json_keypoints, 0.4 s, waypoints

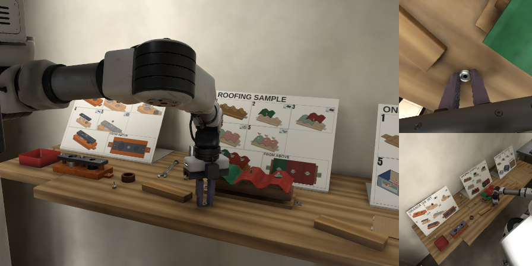R 614 -250 12, -1 1 -100, 81 -58 -1, 18. Base. Camera -138 -675 396, 84 50 -22, 52 -86 3
{"arm": {"points": [615.4, -250.6, 132.3, 598.6, -238.5, 12.5, 629.9, -261.0, 12.1]}, "base": [0.0, 0.0, 0.000]}

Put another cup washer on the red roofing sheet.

{"arm": {"points": [627.1, -259.3, 240.3, 617.6, -252.5, 120.4, 634.2, -264.4, 120.2]}, "base": [-0.1, 0.0, 0.000]}
